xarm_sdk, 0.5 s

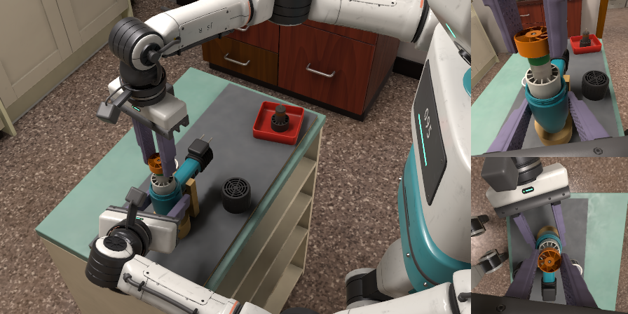R 563 -52 995, 1 -1 -100, 85 -53 1, 37. L 563 -54 885, -10 -85 -52, -99 12 0, 59. Base. Camera 333 553 1721, 10 -65 -75, -99 -12 -3
right.set_servo_cartesian([563.3, -52.2, 995.2, 179.3, -0.1, 58.2])
right.set_gripper_position(243)
left.set_servo_cartesian([562.6, -54.0, 884.6, -180.0, -58.9, -97.0])
left.set_gripper_position(395)
base.move(0.0, 0.0, 0.0)

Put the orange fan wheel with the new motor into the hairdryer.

right.set_servo_cartesian([563.1, -52.4, 989.3, 179.3, -0.1, 58.2])
right.set_gripper_position(179)
left.set_servo_cartesian([562.4, -53.4, 883.8, -180.8, -58.9, -96.3])
left.set_gripper_position(328)
base.move(-0.2, 0.0, 0.0)
